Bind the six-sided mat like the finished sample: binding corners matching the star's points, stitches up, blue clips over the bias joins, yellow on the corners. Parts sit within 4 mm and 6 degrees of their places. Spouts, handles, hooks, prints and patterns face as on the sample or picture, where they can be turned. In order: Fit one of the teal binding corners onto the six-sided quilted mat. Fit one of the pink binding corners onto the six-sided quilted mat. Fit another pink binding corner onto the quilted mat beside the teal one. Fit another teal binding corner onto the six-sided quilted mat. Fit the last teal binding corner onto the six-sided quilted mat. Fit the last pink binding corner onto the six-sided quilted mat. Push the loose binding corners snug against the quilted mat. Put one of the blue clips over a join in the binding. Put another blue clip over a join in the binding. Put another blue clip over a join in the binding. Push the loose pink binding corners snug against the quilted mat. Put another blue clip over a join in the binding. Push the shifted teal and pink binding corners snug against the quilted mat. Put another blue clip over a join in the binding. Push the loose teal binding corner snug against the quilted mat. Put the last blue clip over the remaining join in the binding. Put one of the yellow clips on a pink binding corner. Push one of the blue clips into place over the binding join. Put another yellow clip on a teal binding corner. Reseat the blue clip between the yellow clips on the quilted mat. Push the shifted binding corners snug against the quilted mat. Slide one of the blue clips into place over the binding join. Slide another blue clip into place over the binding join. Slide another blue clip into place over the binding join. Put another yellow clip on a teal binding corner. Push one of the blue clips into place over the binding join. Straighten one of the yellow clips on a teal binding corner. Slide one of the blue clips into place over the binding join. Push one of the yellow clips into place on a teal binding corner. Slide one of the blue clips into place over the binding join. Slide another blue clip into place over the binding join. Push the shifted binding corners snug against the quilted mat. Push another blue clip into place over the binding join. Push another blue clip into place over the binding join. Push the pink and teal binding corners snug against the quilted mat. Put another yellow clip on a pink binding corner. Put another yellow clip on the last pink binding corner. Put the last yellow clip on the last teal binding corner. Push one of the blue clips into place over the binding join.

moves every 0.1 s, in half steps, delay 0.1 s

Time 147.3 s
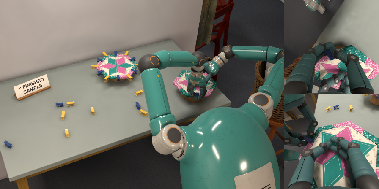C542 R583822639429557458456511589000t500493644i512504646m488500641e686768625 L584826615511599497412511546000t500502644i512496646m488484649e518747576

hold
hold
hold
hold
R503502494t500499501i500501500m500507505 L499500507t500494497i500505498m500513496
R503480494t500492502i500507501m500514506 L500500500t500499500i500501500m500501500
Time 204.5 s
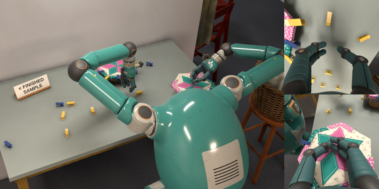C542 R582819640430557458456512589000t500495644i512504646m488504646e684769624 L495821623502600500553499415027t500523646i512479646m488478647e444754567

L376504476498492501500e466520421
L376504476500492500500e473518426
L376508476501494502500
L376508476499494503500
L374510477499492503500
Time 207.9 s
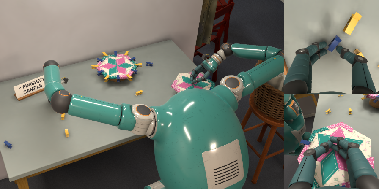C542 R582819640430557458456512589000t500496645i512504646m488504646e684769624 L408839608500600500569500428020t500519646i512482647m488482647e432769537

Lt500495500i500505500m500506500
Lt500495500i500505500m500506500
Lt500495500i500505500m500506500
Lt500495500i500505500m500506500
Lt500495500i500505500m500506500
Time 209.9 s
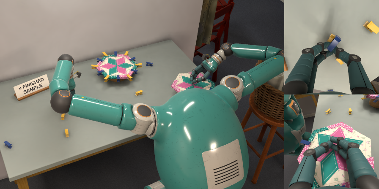C542 R582819640430557457456512589000t500496645i512504646m488504646e684769624 L432829609498600501574502433000t500507645i512491647m488497645e433764533

L624486506503488501500
L624488506500488500500e505482531
L625488508502490499500e509476543
L626488507503488501500
L624490506503488501500
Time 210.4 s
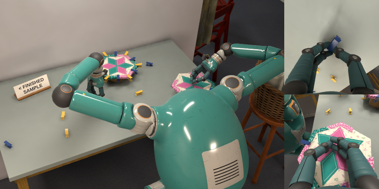C542 R582819640430557457456512589000t500496645i512504646m488504646e684769624 L461826610496600503580505440000t500507645i512491647m488497645e434760539

L624490506502488499500t500496499
L625490508502488499500
L625494508503488501500e543466593
L625494508503488501500e554462596
L624494506502488499500e567466598
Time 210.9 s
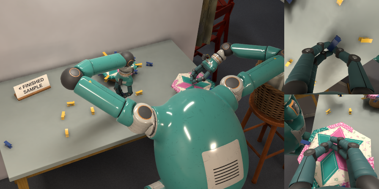C542 R582819640430557457456512589000t500496645i512504646m488504646e684769624 L498823611494600505586508450000t500508646i512491647m488497645e445751566

L622496507502488499500e575472596
L625500508503488501500e590470595
L625500508503490501500e599472587
L624502506503490501500e606476579
R500502500 L619504506503490501500e607482567
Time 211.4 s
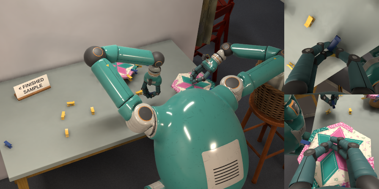C542 R582819640430557457456512589000t500496645i512504646m488504646e684769624 L532823613492599506591510459000t500508646i512491647m488497645e470744590

R500512500 L602510508502490499500e597492552
R500524500 L583514510502492499500
R498530501 L552514513
R498532501 L528512514
R504532498m500501501 L510508510i500509496
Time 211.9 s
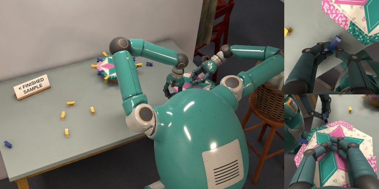C542 R581822640429556458456512589000t500495645i512504646m488502644e684769626 L553825615491599507593511465000t500508646i512491647m488497645e488743599

Rm500503503
R506530494t500502499
hold
Rt500501499
Rm500504504
Rm500505504 L502500504
hold
L502500504
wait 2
Rt500501500 L502500504
Rt500501499m500506504 L507498508502498499500
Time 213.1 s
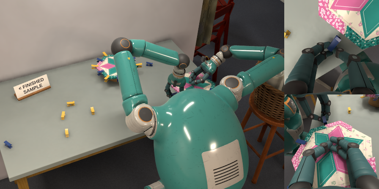C542 R581822640429556458457512589000t500494644i512503646m488500642e683769626 L554826616492599507593510465000t500508646i512491647m488497645e489744600

L514498513504496498500
Rt500500499 L519498515
L519500515
L520500516
L522498520
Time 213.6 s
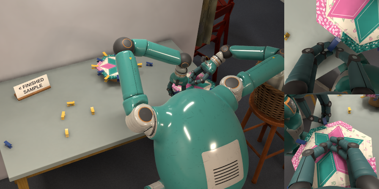C542 R581822640429556458457512589000t500493644i512503646m488500641e683769626 L558826618492599509594510467000t500508646i512491647m488497645e493744602

R509528495 L523498522502500499500
L526498522
L519500515
Rm500507505
hold
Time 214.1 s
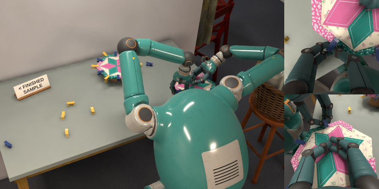C542 R581822640429556458457511589000t500493644i512503646m488500641e683769626 L561826621492599509594511467000t500505645i512488648m488497645e496745603

hold
R507502496t500495502i500505501m500512506 L506500506t500499500i500506498m500501500
R507482496t500474505i500523504m500530508 L499500503t500501500i500501500m500501500
R503480496t500451503i500547503m500547507 L498500501t500501500i500498500m500498500
R498488496t500450500i500550500m500546502 L496498497t500502500i500496500m500497500
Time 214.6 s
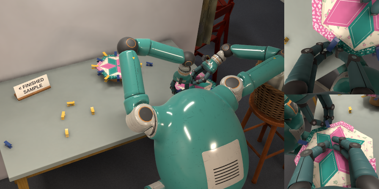C542 R582820640430557458456513589033t500472649i512521649m488524649e684769625 L561826621493599509594510467000t500507646i512488648m488497646e495745603

Rt500464497m500535498 L488500491t500503500i500495500m500495500
R501498502t500483497i500520497m500521497 L481500485t500509499i500493499m500491500
R507490510504496500500t500495498i500508498m500514496 L476502481t500515500i500489499m500485501
R510482515508490502500m500507498 L476500481i500493499m500486501
R503484519516482505500t500501500m500502499 L484500488i500497500
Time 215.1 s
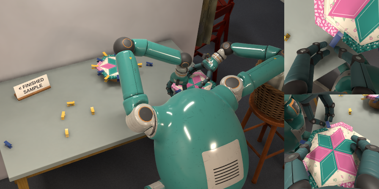C542 R583817641431558457453509588105t500438645i512559647m488562646e684769625 L556825617493599510594510467022t500520645i512478647m488483646e490744601

R491490521524472507500m500499500 L494500497
R482494526532462508500m500498500 Li500501500
R479494529535456510500
R480494531534454513500t500501500
R481494528533454514500m500499501
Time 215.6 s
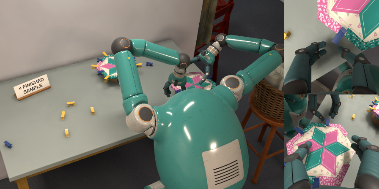C542 R579815648441565452427482566104t500439646i512559647m488560646e676766636 L555825617493599510594510467028t500523646i512478647m488479647e489744600

R479494529533452514500
R479494529530450513500e450480543
R479496529526450515500m500499500e448482542
R479492529526450518500
R480496531523448517500
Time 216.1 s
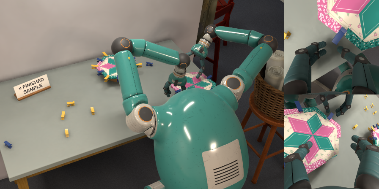C542 R574813656455571446411459519102t500440646i512559647m488559647e664763647 L555825617493599510594510467028t500523646i512478647m488479647e489744600

R480494531523448517500
R479494529519448519500
R480496527518450520500
R483510523514456517500e454502525
R485526519510464515500e460506522
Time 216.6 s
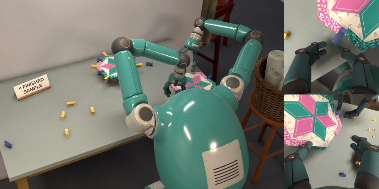C542 R569813663469575442422445471102t500440646i512559647m488559647e650763656 L555825617493599510594510467028t500523646i512478647m488479647e489744600

R491552514506474511500e471516518
R496570509503486505500e483522514 Le505494497
R497560504
R498538501503498501500
R500518500
